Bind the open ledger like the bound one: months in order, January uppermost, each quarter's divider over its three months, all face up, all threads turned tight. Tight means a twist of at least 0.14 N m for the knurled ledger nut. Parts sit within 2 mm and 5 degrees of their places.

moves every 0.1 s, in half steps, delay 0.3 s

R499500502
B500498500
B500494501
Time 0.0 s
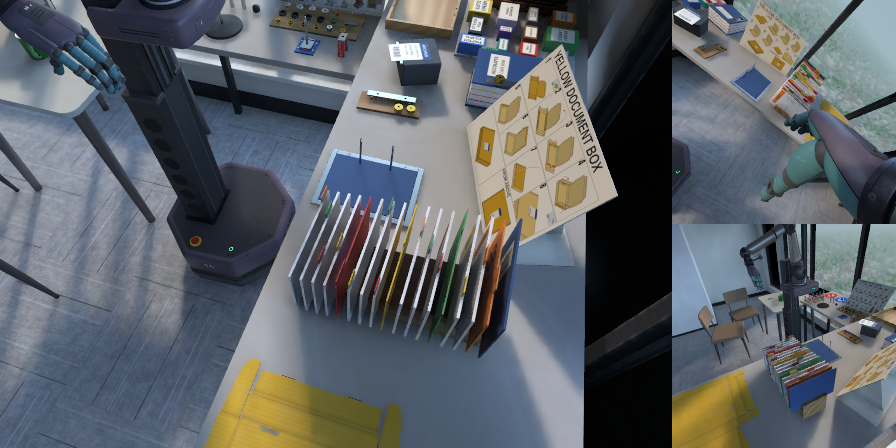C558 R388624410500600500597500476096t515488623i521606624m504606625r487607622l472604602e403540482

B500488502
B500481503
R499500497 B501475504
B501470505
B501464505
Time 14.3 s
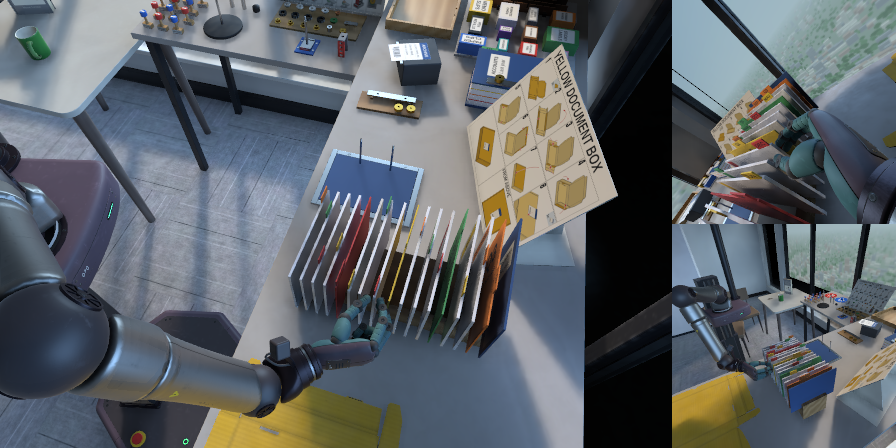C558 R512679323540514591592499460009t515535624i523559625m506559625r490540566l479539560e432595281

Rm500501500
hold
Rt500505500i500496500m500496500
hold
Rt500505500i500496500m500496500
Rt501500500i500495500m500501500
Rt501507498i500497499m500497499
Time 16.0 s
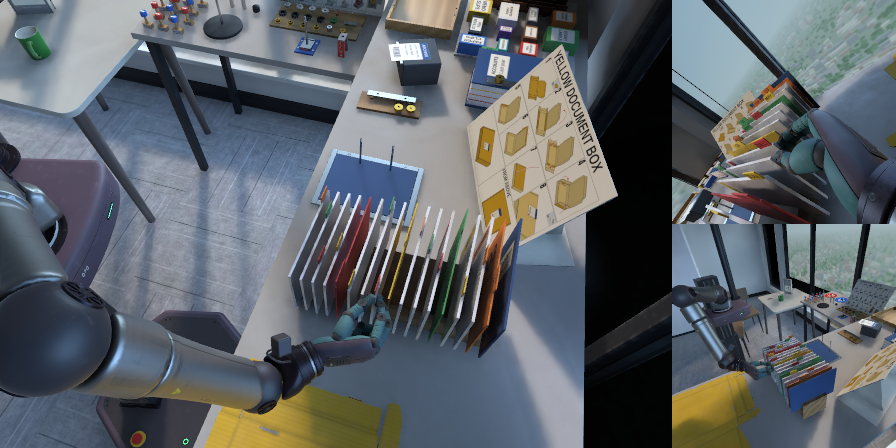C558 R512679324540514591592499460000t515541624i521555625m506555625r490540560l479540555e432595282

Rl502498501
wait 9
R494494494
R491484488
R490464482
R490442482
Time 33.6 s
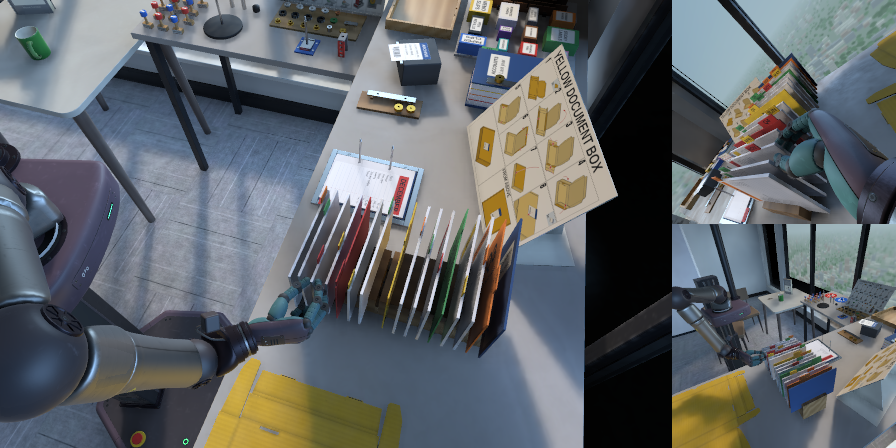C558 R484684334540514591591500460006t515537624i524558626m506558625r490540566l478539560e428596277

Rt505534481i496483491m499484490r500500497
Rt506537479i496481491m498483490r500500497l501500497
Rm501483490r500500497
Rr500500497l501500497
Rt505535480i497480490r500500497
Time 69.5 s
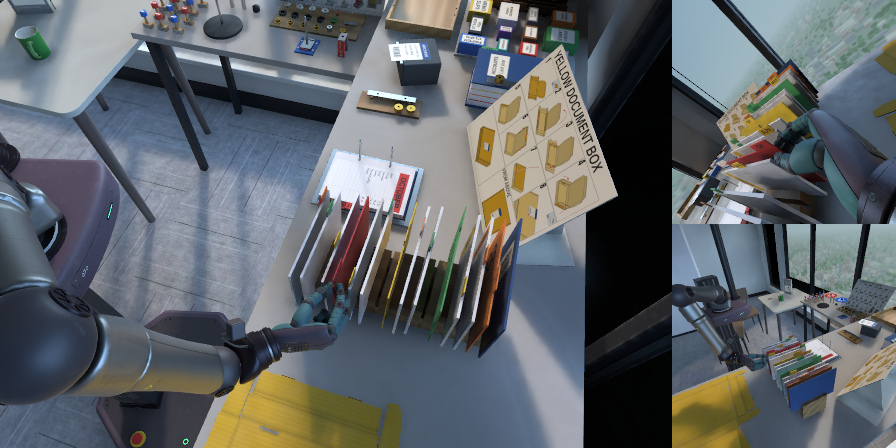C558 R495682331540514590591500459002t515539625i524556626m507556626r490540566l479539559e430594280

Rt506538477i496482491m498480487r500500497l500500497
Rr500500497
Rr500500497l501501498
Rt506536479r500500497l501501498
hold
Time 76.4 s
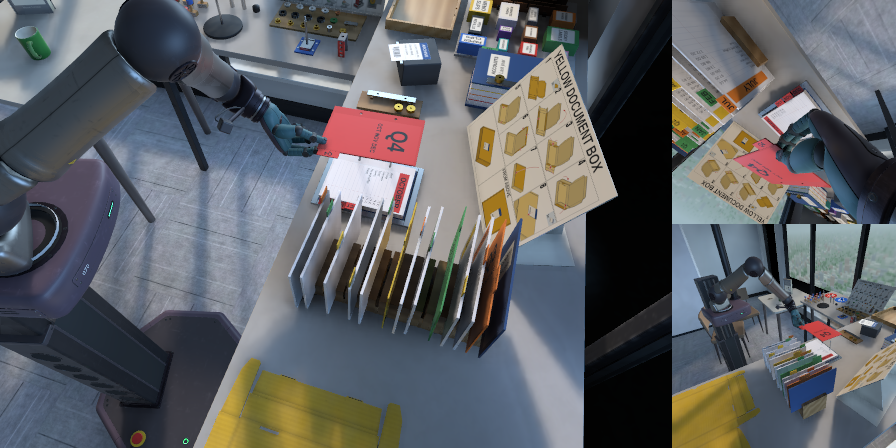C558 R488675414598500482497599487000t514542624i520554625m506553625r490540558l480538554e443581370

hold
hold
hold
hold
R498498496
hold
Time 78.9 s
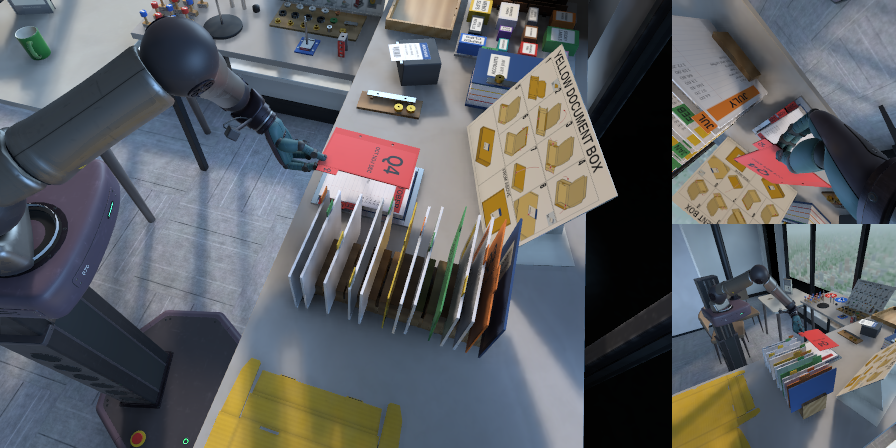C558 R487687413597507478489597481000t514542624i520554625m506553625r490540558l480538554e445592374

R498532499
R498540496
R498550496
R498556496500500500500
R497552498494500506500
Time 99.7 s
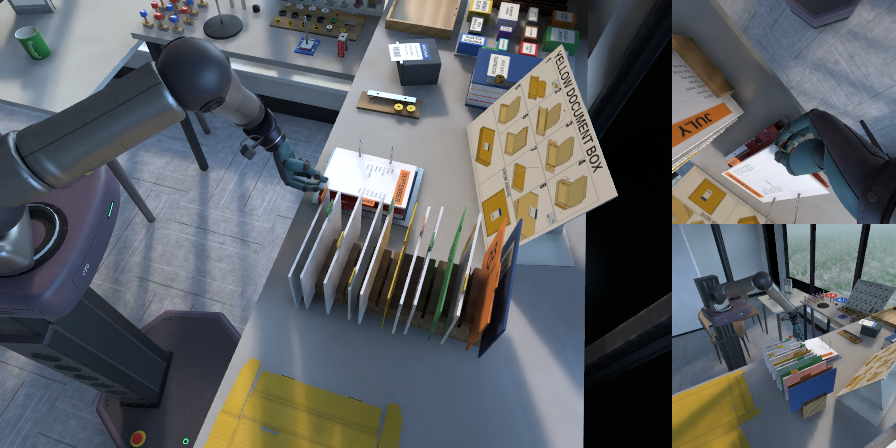C558 R487707413594526478471594484000t515540624i526554625m507553625r490541557l478537554e447600376

R496496500t501500500i501500500m500499500
R488492500t500498500i500502500m500502500
R479490503t500496500i500504500m500504500
R464490508t500495500i500505500m500507499r500500502l500500501
R456492515i498505500m499506499r500499504l500501503
R462494512i497504500l501501503
Ri497501500m500501500r500500506
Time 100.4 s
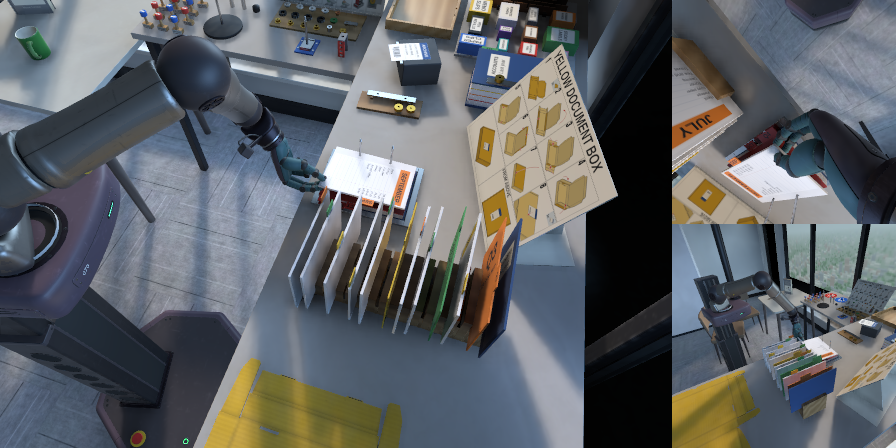C558 R485706413594526478470594484006t515536624i527559625m507557626r490541557l478537554e447600376

R490498501i499499500r500501504l501500502
Ri500498500r500501503l500500501
Rr499500502l500501501
Rl500501501
R499494497498498499500
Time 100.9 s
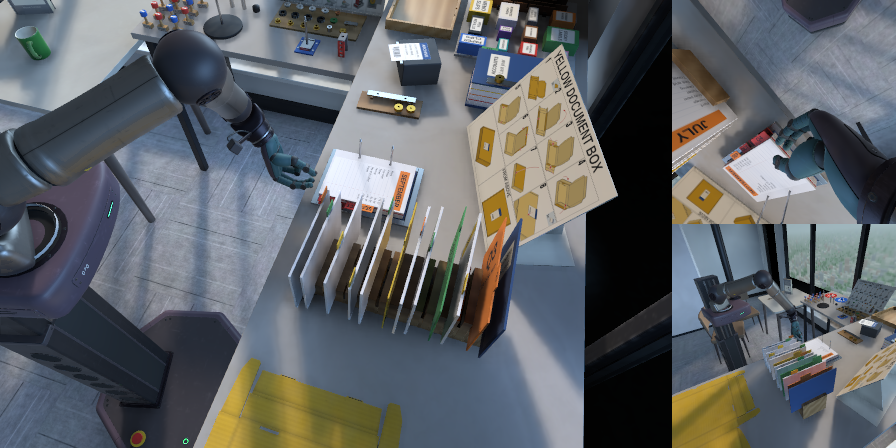C558 R480706415594526478470594484014t515533624i524562625m507562625r491540564l479538558e446599379

R505470496497490498500t500506498i499497499m499498499r500500499
R512440491493480496500t500502500i500498500m500498500r501500500
R523406486490466494500t500506498i499497499m500498499r500500499l500500499
R529380480487454490500t501512496i499494498m500495498r500500497l500500497
R534366472485446486500t500497501i500501501m500501501r500500501l500500501
R538362462483442482500t500500501i500499500m500499500r500500501l501500500
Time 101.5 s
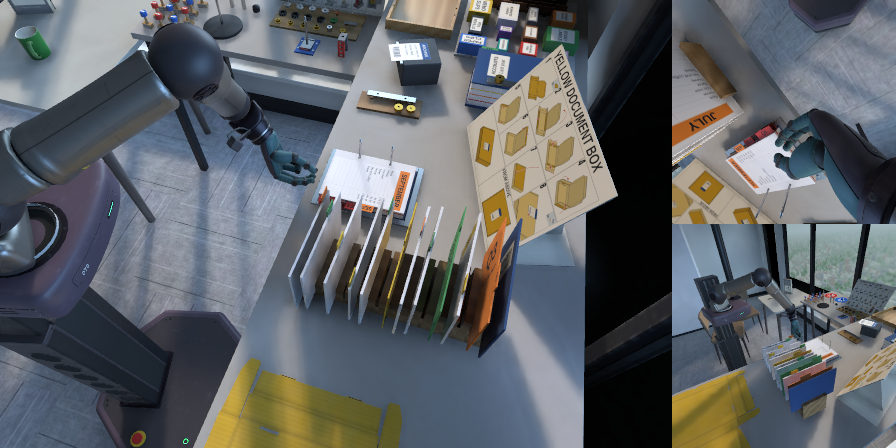C558 R482700415596524483473594480009t515536624i524559625m506560625r490540566l479539559e445596377

R540362450480442478500t501505498i500497499m500497499r500501498l501501498
R541364438480442476500t500496501i501501500m500500501r500500501l500500501
R543368423479444473500
R544372410478444470500r500500502l500500502
R544382395477446469500
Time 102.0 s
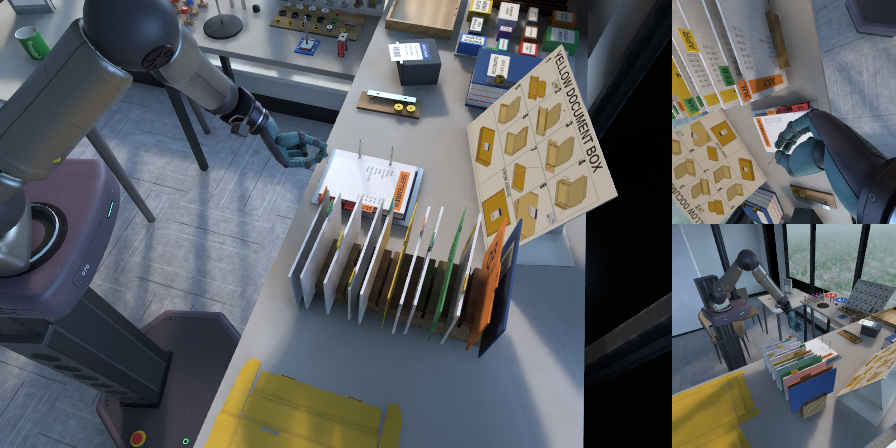C558 R489673410597514518494593463000t516543622i523555624m506556623r490541564l479540557e440573364

R545392382476448466500
R542408368474452465500
R542424357474454463500
R538442347472456462500
R536458343470458460500
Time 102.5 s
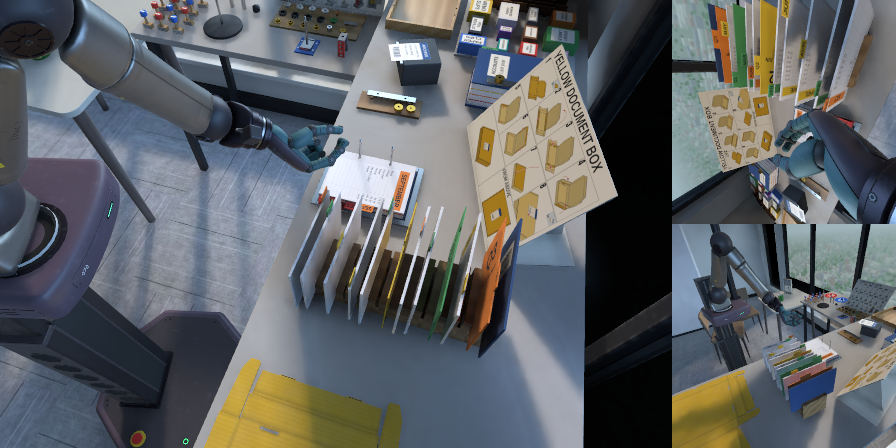C558 R499649392585500553529584453009t515535624i524558625m506558625r490541566l479539560e426553343

R533476340469460459500
R531490336467462458500e492538375
R529508335464466459500
R527522335463468458500
R523538340460470459500
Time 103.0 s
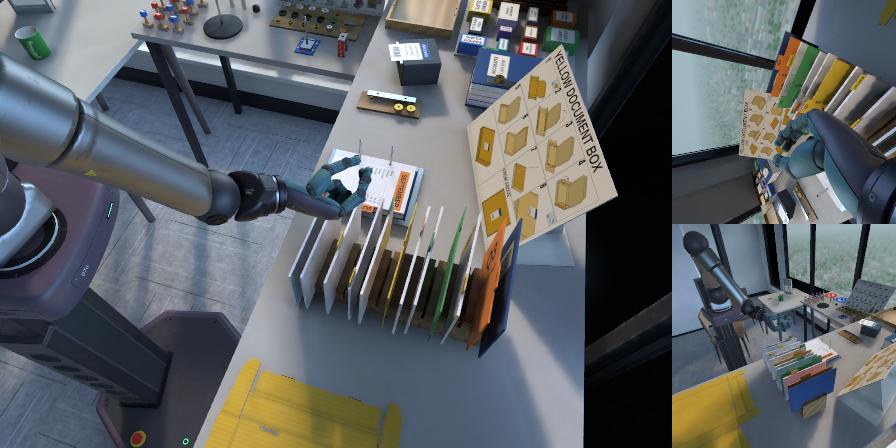C558 R506639366568493573559564451009t515535624i524558625m506558625r490541566l479539560e418550318

R522552347457474459500
R521568356456478461500
R521582367457482464500
R522600389461486471500
R523614413469490478500
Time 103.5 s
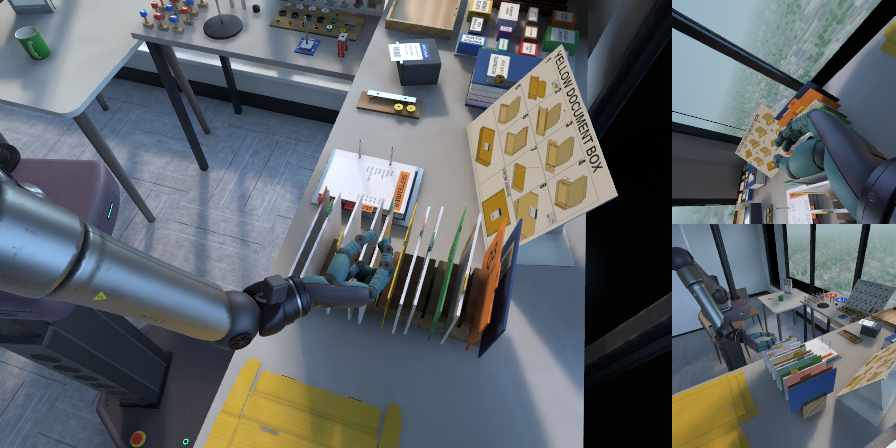C558 R512645330547500588585527455009t515535624i524558625m506558625r490541566l479539560e420562296

R523620451479494485500
R523614481487496490500
R517592506
R513564517
R506536518
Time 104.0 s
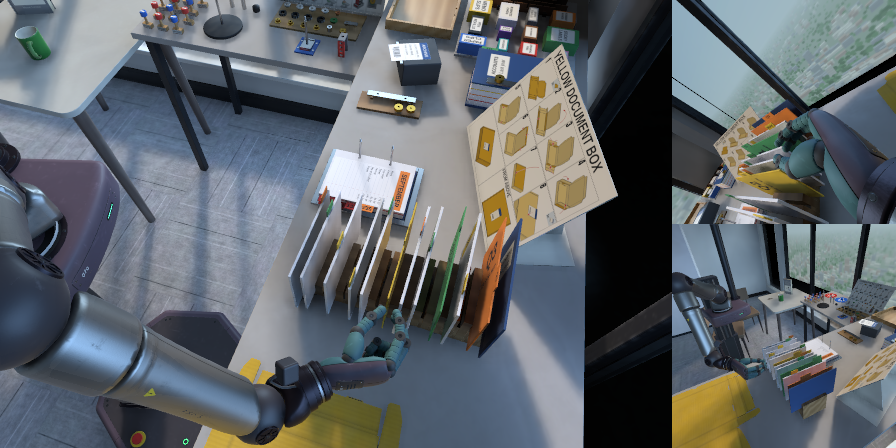C558 R517666311540512591591502459009t515535624i524558625m506558625r490541566l479539560e428583284

R503516511
hold
hold
hold
hold
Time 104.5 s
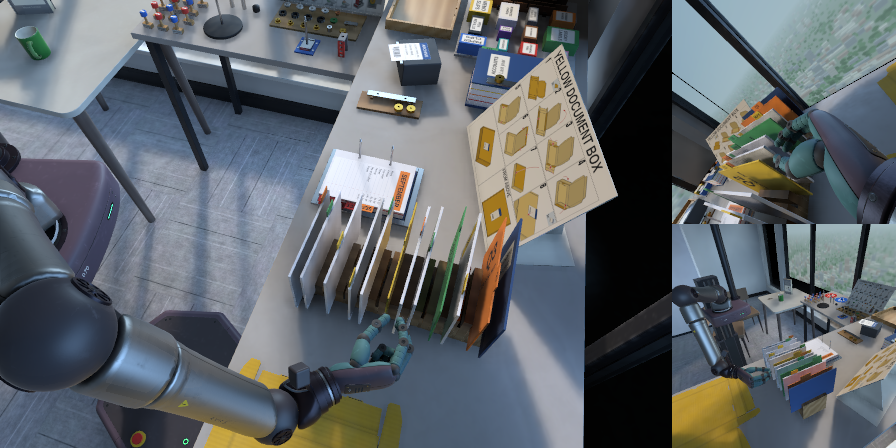C558 R519677313540513591591500460009t515535624i524558625m506558625r490541566l479539560e433595283

hold
R498498503
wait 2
R502498513
R505498522
R509498531
R509496534
R509496534
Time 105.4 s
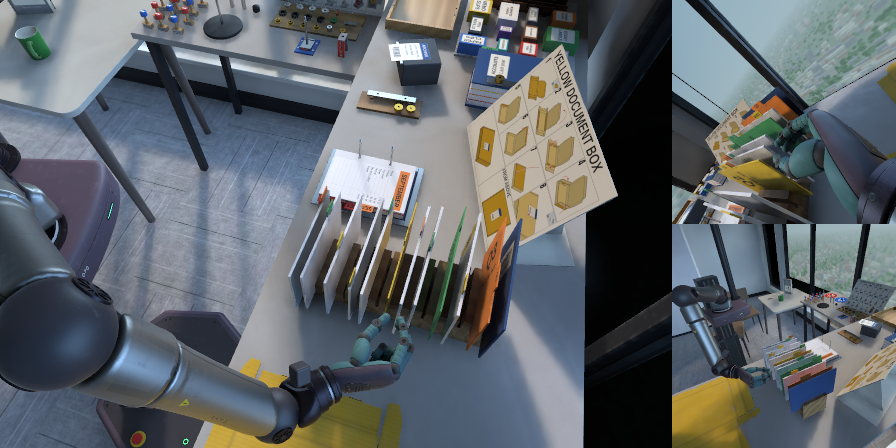C558 R520677314540514591591500459009t515535624i524558625m506558625r490541566l479539560e433595283

R508498529
R505498519
hold
hold
hold
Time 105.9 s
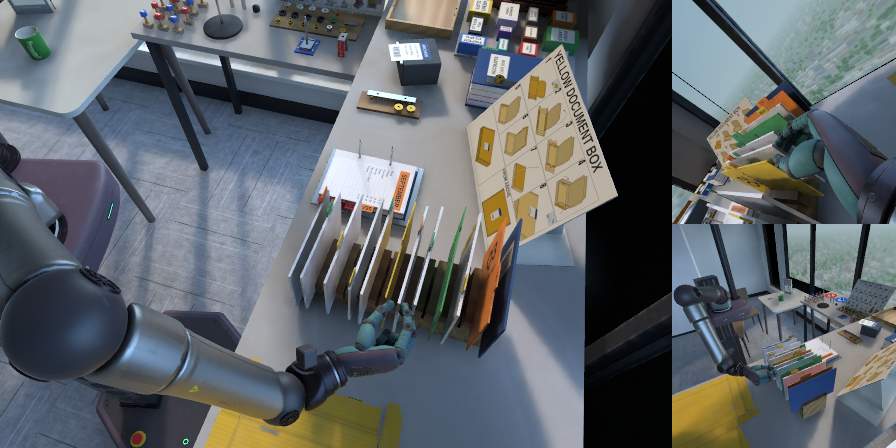C558 R522677319540513591591500460009t515535624i524558625m506559625r490541566l479539560e435595285

hold
Rt500505500i500496500m500495500
hold
Ri500496500m500494500
Rt500499500i500495500m500500499
Rt500507498i499497499m499496498
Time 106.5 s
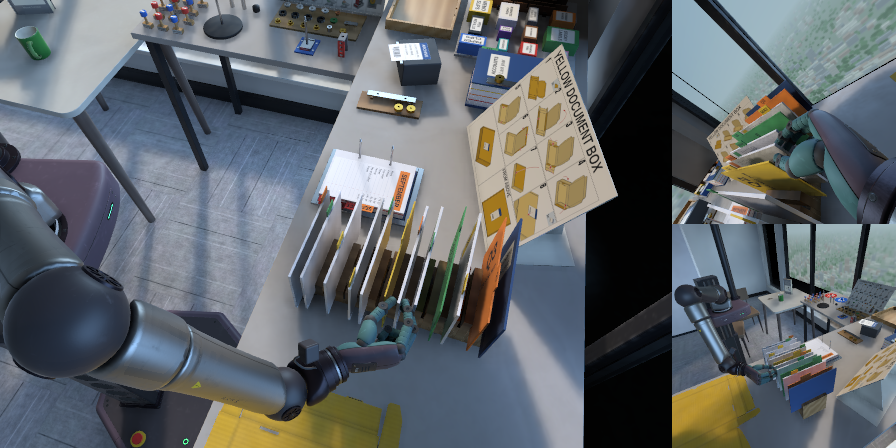C558 R522677321540513591591500459004t515537624i524557625m506556626r490541566l479539560e436595286

Rt502522491i497491496m499489494r500500498l500500498
Rt504535482i496485492m498482490r500500497
Rt506537479i496482491m498480489r500500497l501500497
Rr500500497
R497498501r500500497l501501498
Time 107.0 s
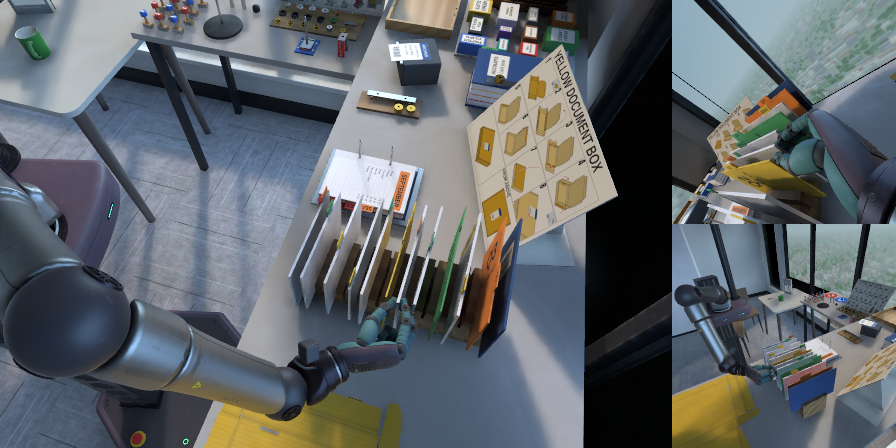C558 R522677321540513591591500459000t515540624i524554625m507555625r490541565l478539558e436595286

Ri500481491r500500497l500500498
Rr500500497l500500498
hold
Rt504536479i496483491m497480488r500501497l500501498
hold
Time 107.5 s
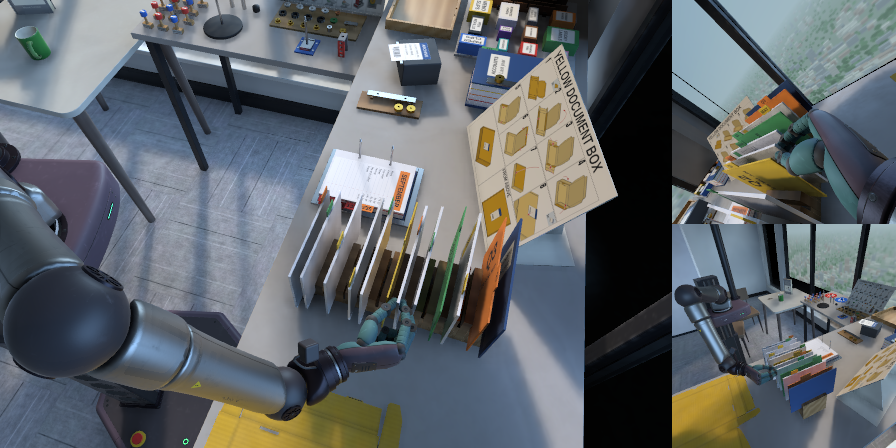C558 R522677321540514591591500459000t516540624i522554625m507554626r490540560l479540555e436595286

Ri496484492l502498501
hold
hold
hold
hold
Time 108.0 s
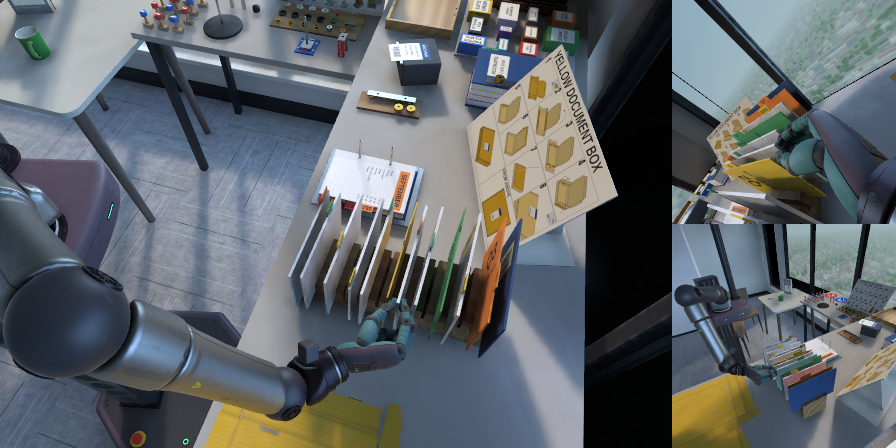C558 R522677321540514590591500459000t516540624i524553625m507554626r491541557l479539553e436595286

Ri494484492
hold
hold
hold
hold
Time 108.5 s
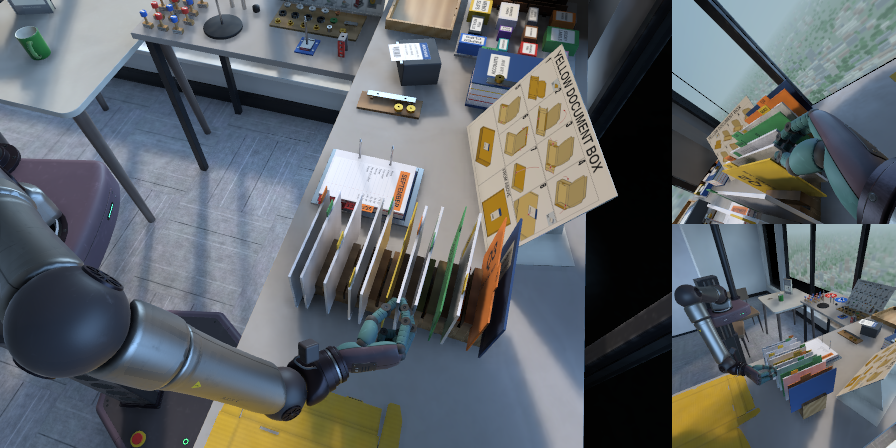C558 R522677321540514591591500459000t516540624i526553625m507554625r491541557l480538554e436595286

hold
hold
R496492495
R493484489
R492462483
R490436478498500499500
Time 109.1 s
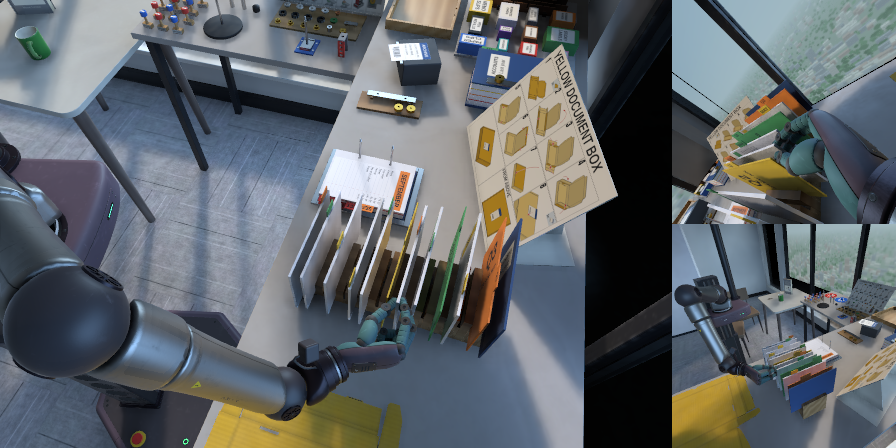C558 R522677321540514591591500459000t516540624i527553625m507554625r491541557l480538554e436595286

R490404475
R492386483
R498370496
R499360502
R498358503504500500500
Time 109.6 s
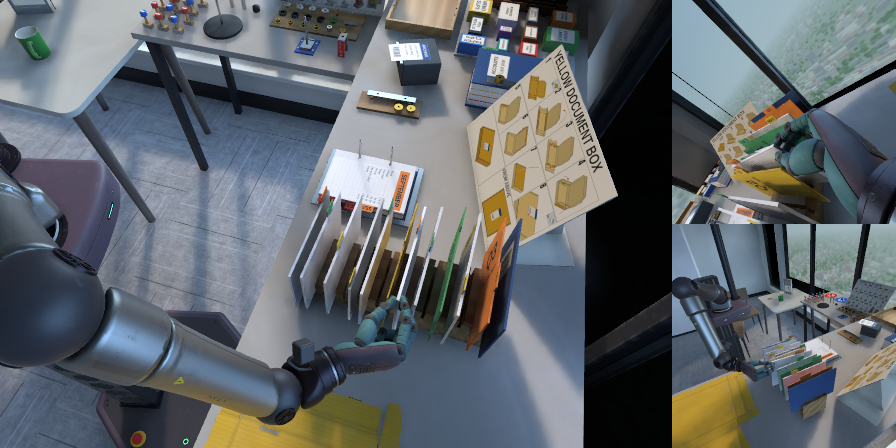C558 R521669318540514590591500459000t515540624i527553625m507554625r491541557l480538554e432588286

R497360505508502503500
R497374508517504506500
R497390512526506511500
R495412520537508516500
R491428530542508519500
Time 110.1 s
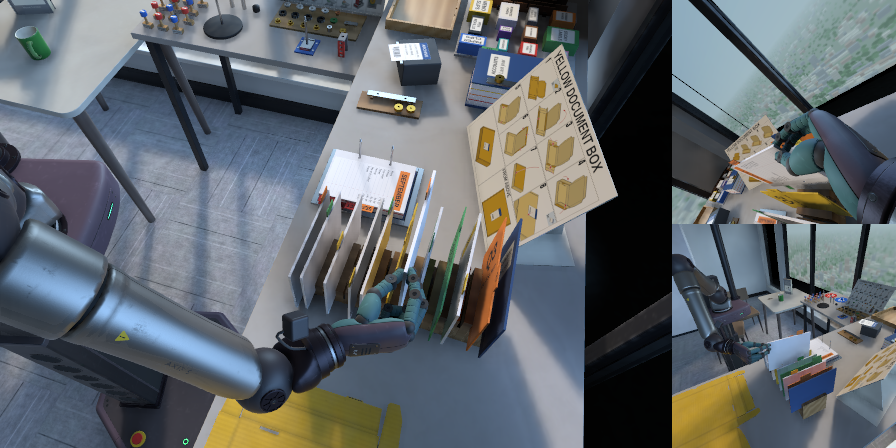C558 R521639318541513590591501459000t515540624i527553624m507554625r491541557l480538554e423568293

R489444540546510521500
R487456548545512523500
R483468558545512523500
R480478563545512523500
R478488569544514525500
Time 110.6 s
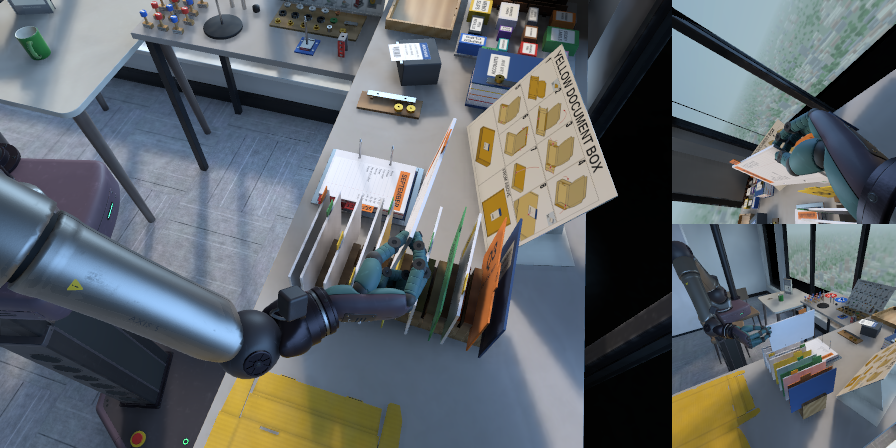C558 R520623323546495589587523457000t515540624i527553624m507554625r491541557l480538554e415557299

R476496572543514526500
R473504577543514526500
R471510581543516526500
R471514581541516528500
R472520584540518530500
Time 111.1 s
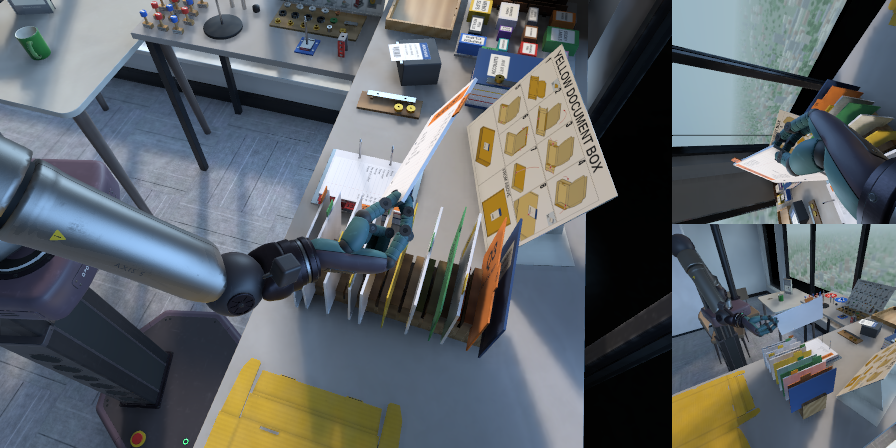C558 R517619336556478580577550460000t515540624i527553624m507554625r491541557l480538554e411551305

R470524587539518529500
R469528589538518530500
R466534592536520529500
R465536591535522531500
R463542594535524531500
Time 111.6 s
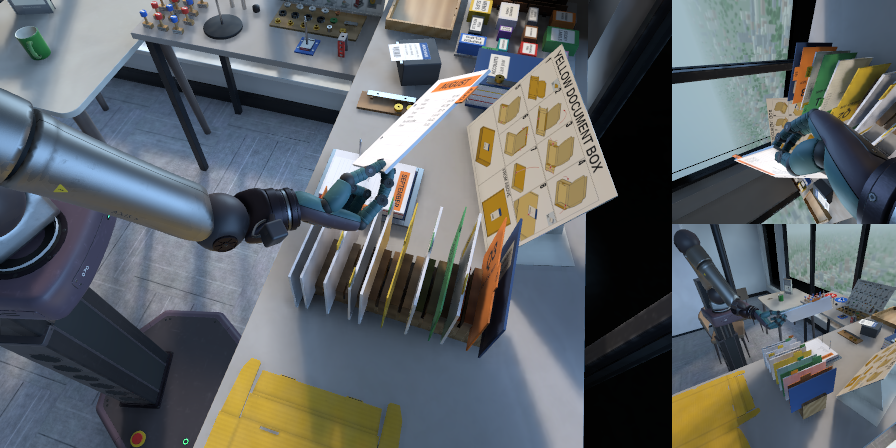C558 R513622352570470565560574469000t515540624i527552624m507554625r491541557l480538554e410548312

R461548598532526532500
R460554602530528531500
R458560606529530530500
R456568609526534530500
R453574610523536528500
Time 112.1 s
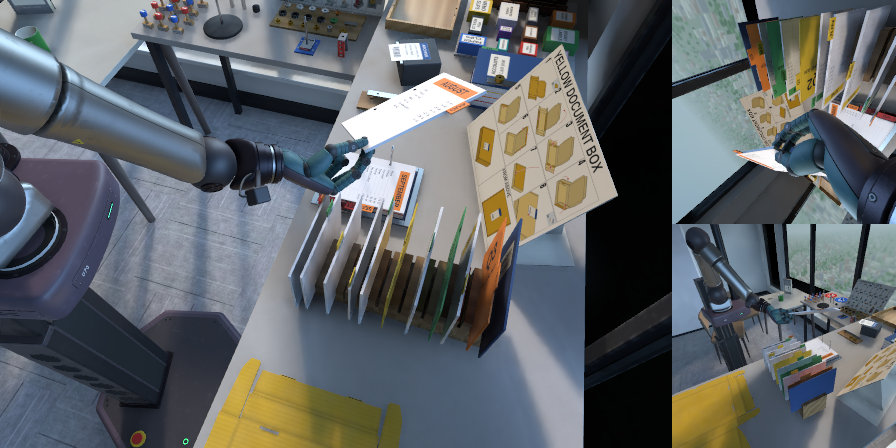C558 R507631371585473545539590481000t514539624i527552624m507554625r491541557l480538554e414547323

R452584612519540526500
R451590609515542521500
R449598605510546518500
R448604599506546513500
R447612589502546508500
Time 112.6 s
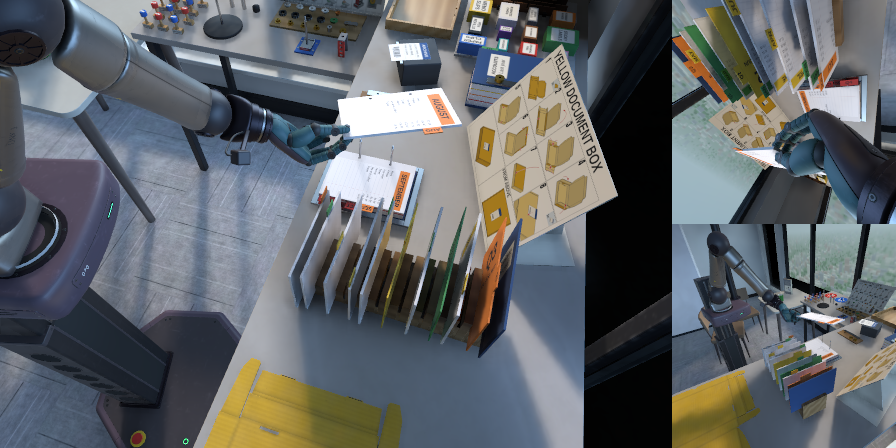C558 R500646392597485519517598491000t514539624i526551624m507554625r491541557l480538554e425552340

R449614579499544502500
R453606560497538498500
R461590544495528497500
R474558524
R485530509499508497500
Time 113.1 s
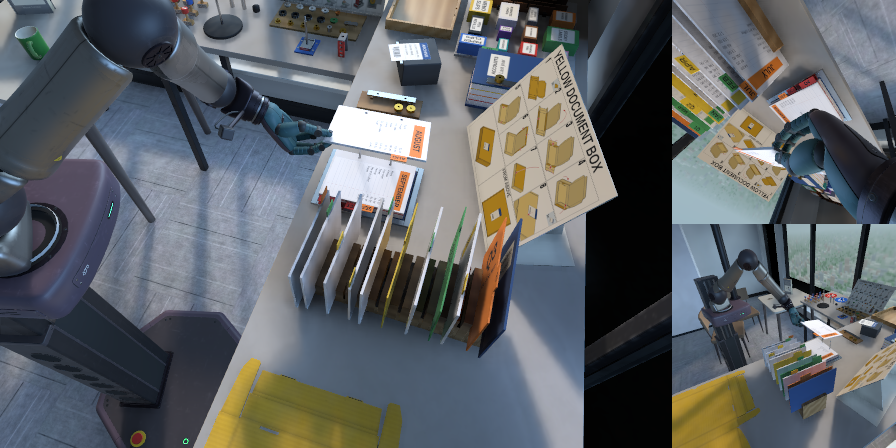C558 R491668410599492488507599490000t514539624i526551624m507554625r491541557l480538554e439573366

hold
hold
R498498499
hold
hold
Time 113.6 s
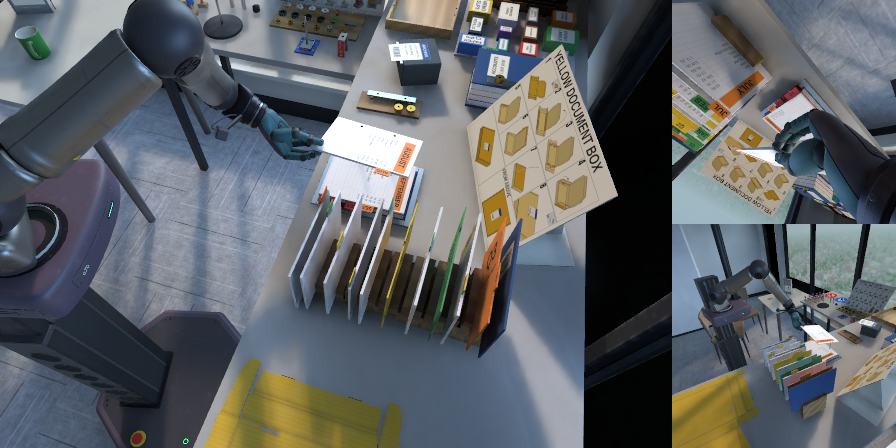C558 R487678414597490478507599488000t514539624i526551624m507554625r491541557l480538554e441586378

hold
R499496497
R499496494
hold
hold
hold
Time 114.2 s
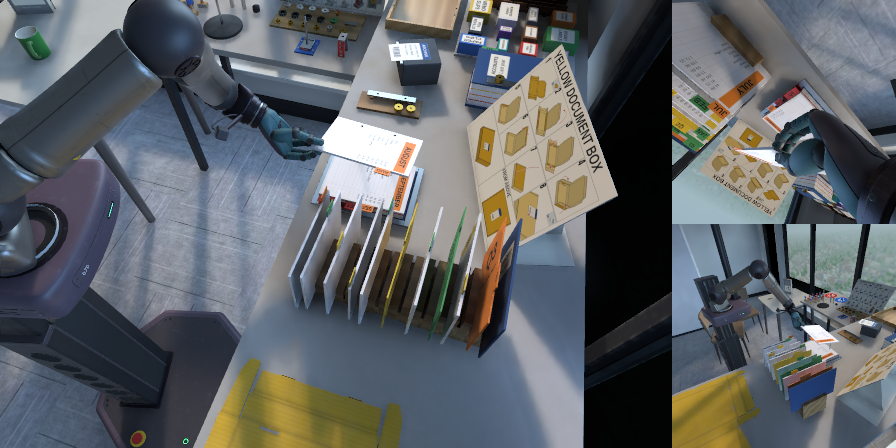C558 R487677415597490478507599488000t514539624i526551624m507554625r491541557l480538554e441586378

hold
R500510496504496498500
R500522493511494497500e503504499
R502532489514492497500
R502536489515490498500
R501534491
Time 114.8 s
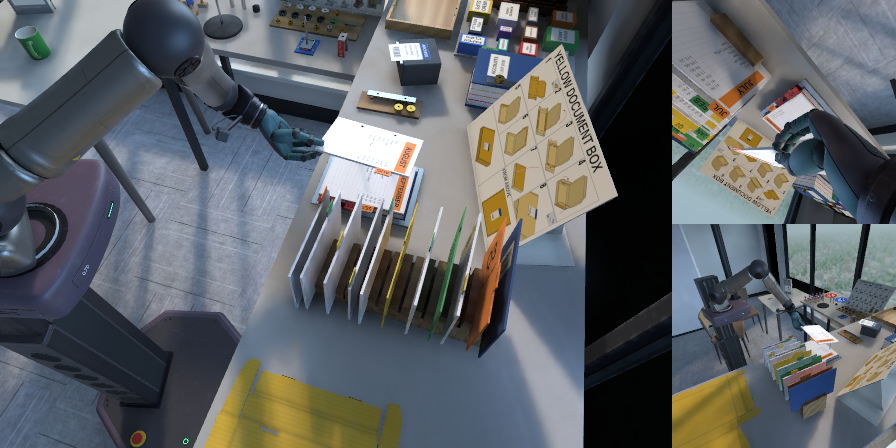C558 R487678414597490479507599489000t514539624i526551624m507554625r491541557l480538554e441586378

R500530493
R498520496
hold
hold
hold
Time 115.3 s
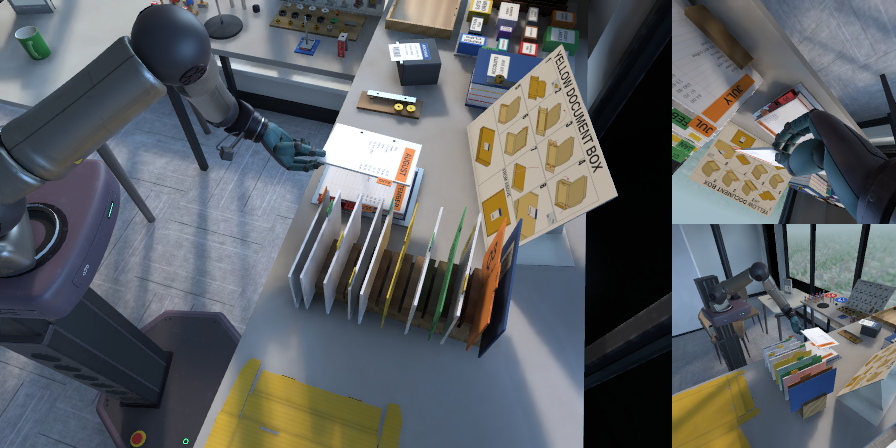C558 R488685413598491483508600496000t514539624i526551624m507554625r491541557l480538554e443589377

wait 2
R498500499
R498504499501498498500
R499508497
R499512497
R498516496
R497518498
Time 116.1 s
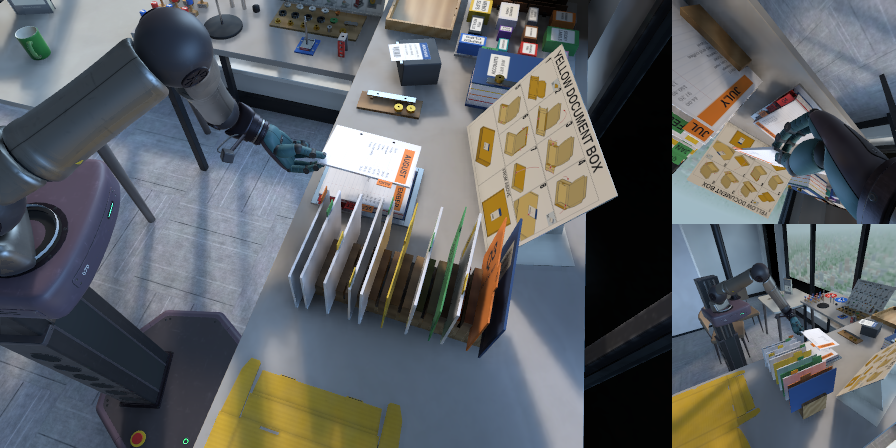C558 R488686413598491483508600497000t514539624i526551624m507554625r491541557l480538554e443590377

R497520498
R498524499
R498534499
R498544499
R497550498501500503500
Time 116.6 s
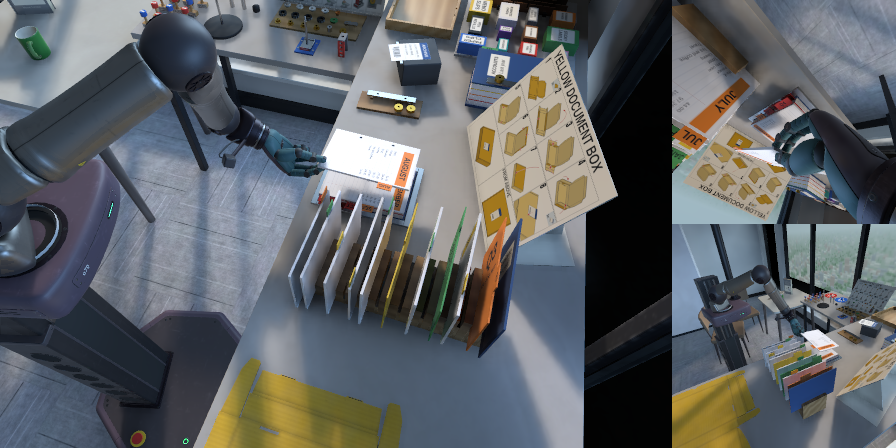C558 R488690413598491484509600497000t514539624i526551624m507554625r491541557l480538554e444593378

R497550498496500510500
R498540499490502520500
R497528498483504532500
R497518498480504540500
R497514498478504543500
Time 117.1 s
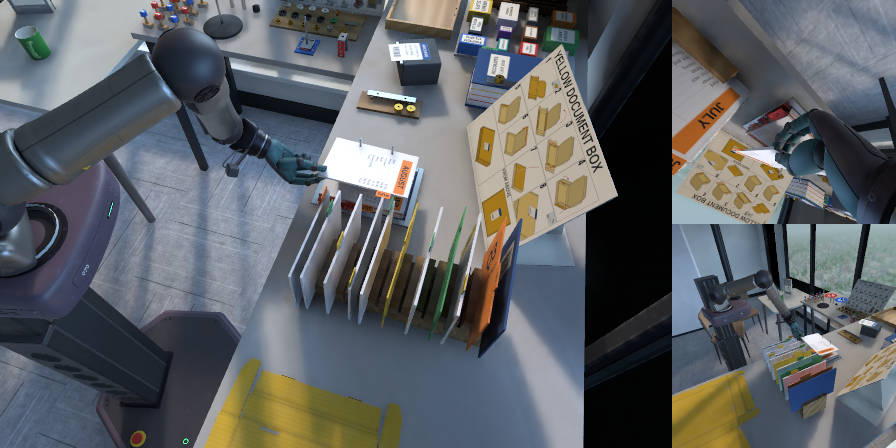C558 R488699413598493484507600497000t514539624i526551624m507554625r491541557l480538554e445600380

R497510498478504543500
R496508500481504538500
R496506500486502527500
hold
R497500498496500507500
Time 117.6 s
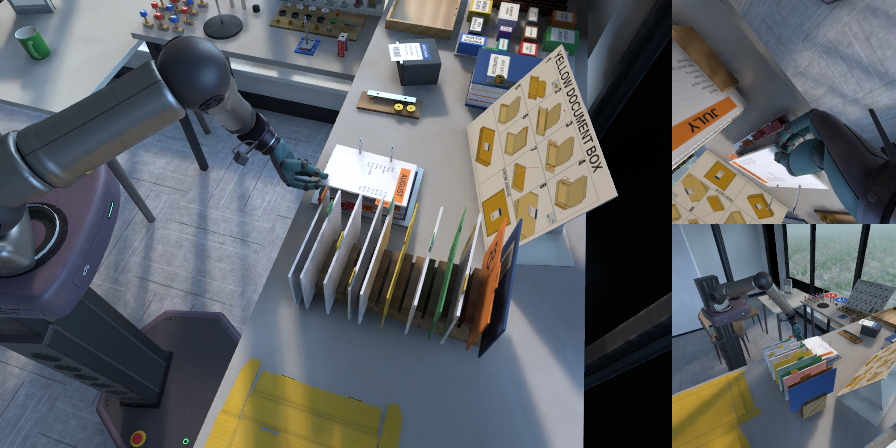C558 R488704413597515481482597484000t515539624i527553625m506552625r491541557l480538554e447601377

hold
hold
hold
Rt502529486i494487494m498486492l499500500
R495496497t500510496i498495498m499495497l499500500
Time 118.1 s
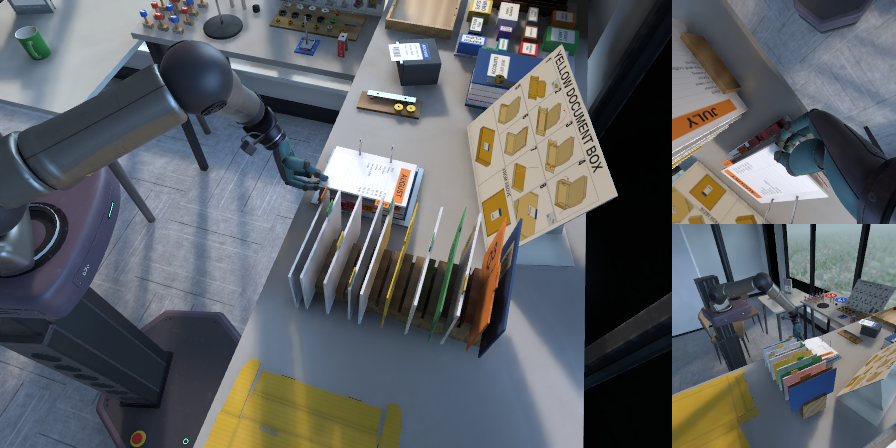C558 R487706413594525479471593478000t516540624i527555625m506552625r491541557l480538554e448601376

R488492500t500499500i501501500m499501500l501500500
R480490502t500497500i501503500m499502500l501500500
R464490508t500496500i501505500m500505500
R454492514t499495500i498505500m500508499r500499502l500500503
R462496512i496504499m499507499r500499506
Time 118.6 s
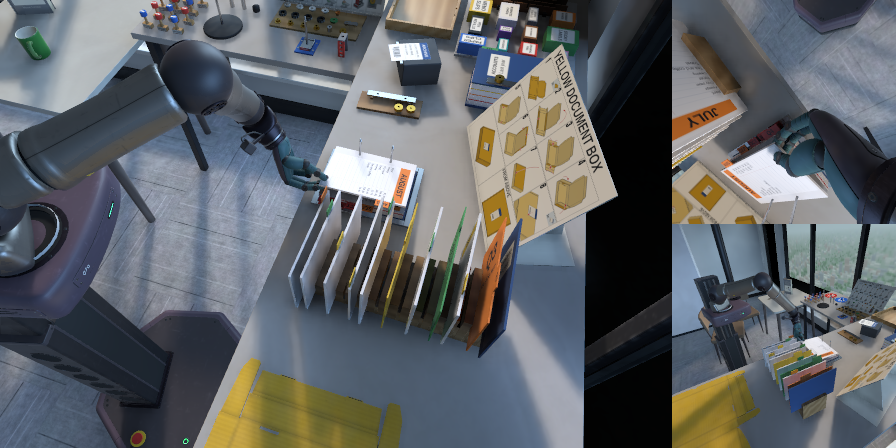C558 R487705413594525478470593478003t516537624i528556625m507554626r491541557l479538554e448601376

R477498507t499498500i496501500m499503500
Ri498500500l500500502
R494498499i499499500r500500502
Ri500499500r500500502
Rl500501501
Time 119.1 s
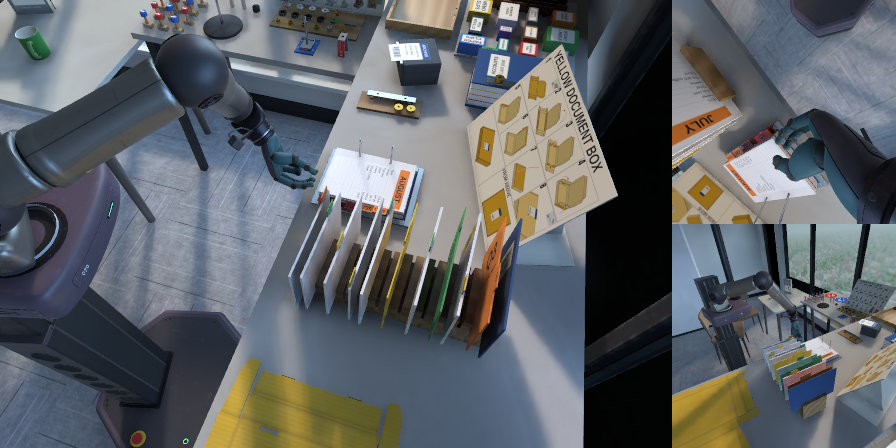C558 R481704415594525479470593478014t515533624i524562625m506562625r491540563l479538557e446600378

R499494497t500502500i500497500m500498500r499500502l500501502
R505472496498490499500t500506499i499498499m500497499r499500501l500501501
R513446494497478498500t500502500i500498500m500498500r500500501
R520418491495462497500t501507498i499497499m500497499r500500499l500500499
R523402486494452494500t500498501i500500501m500500501r500500501l501500500
R524394480494444491500t500504499i500499500m500498499r500500499l501500500
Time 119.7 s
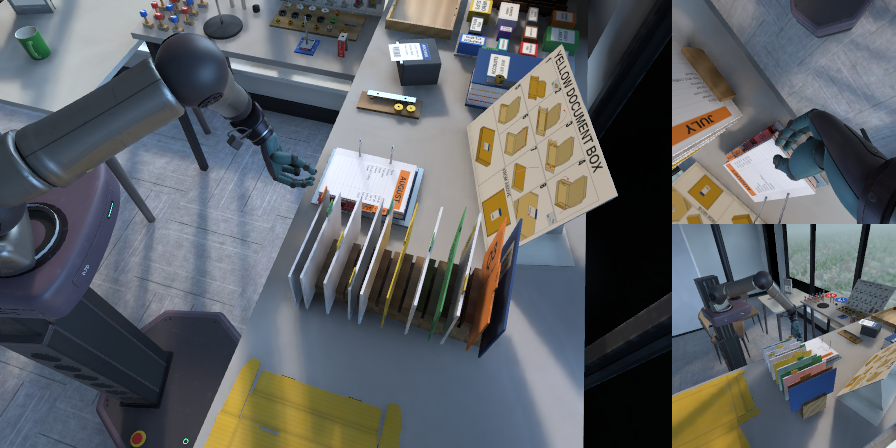C558 R480704415595525479471593477010t515535624i524559625m506560625r490540566l479539559e446599378

R525392475493440489500t499496501i500502500m500501500r500500501l500500501
R523394470491440488500i500501500m500501500
R522394464491440485500
R518394455491440480500
R518394445490442478500
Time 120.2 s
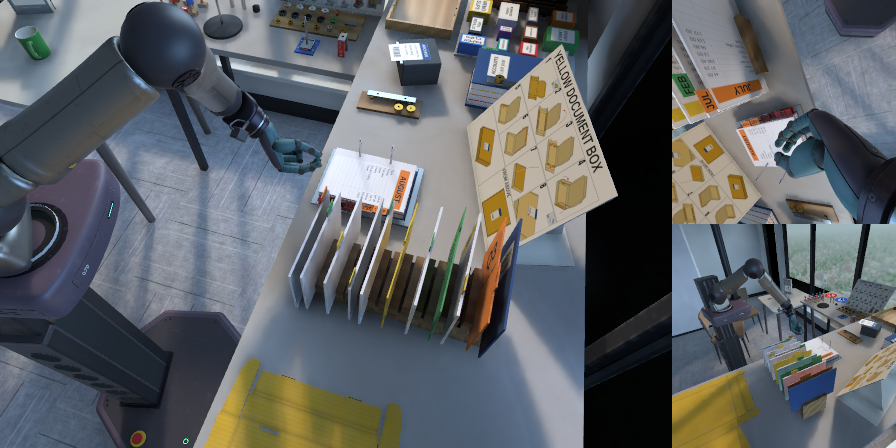C558 R486685414597521510484593466005t515538623i523558625m506558624r490540565l479539559e444581367

R513396433491442473500
R512398420490444470500
R504406406489446468500
R498414393488448467500
R492428380485452463500
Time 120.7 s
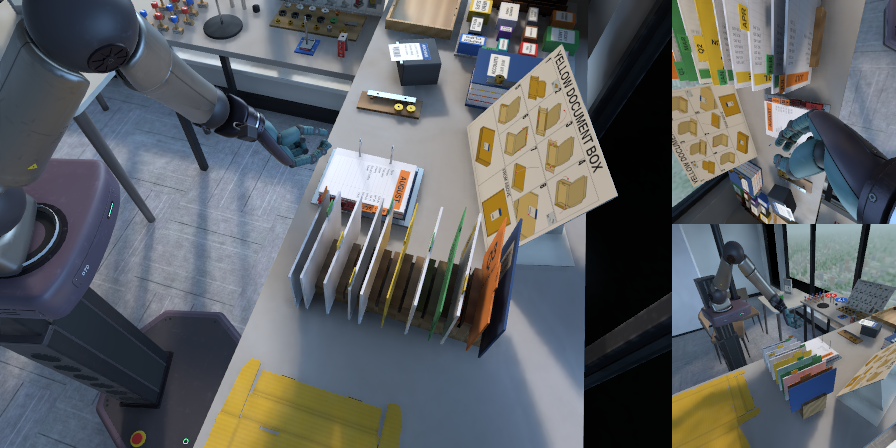C558 R490663407587510548512591459010t515535624i523560625m506559625r490540566l478539560e434561348

R485442368483454459500
R478462361481458455500
R469478356480460452500
R464496353477466450500
R460510355474470451500e474540383
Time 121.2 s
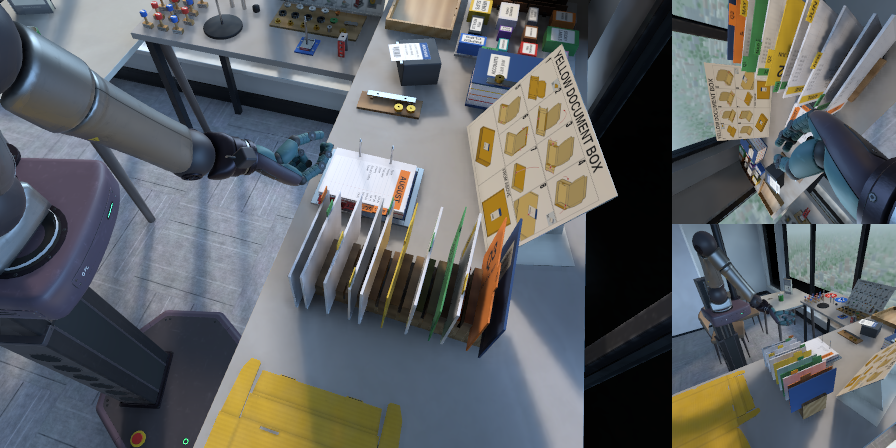C558 R490647386566498575546580461010t515534624i523559625m506559625r490540566l478539560e420551323

R457526360469474451500e483548398
R454538368465478450500
R454550377462484451500
R453560386460488454500
R455574397459494456500
